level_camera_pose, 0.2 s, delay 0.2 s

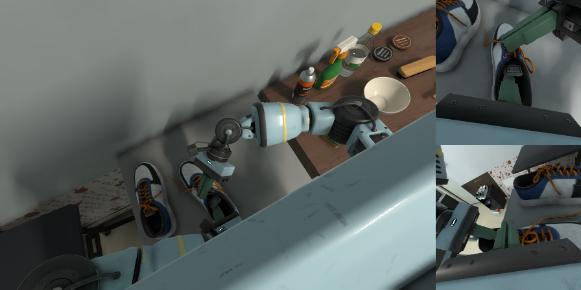R -116 613 68, -42 49 -76, -72 33 61, 2. L -78 657 24, -31 73 61, 88 -2 47, 0. Base. Camera 744, -11 94 33, 99 11 0
R471653267458549424428533561002 L481664256469573561588498547000 B500500500

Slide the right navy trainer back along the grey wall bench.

R471653266449551430429522567000 L480664256469573561588498547000
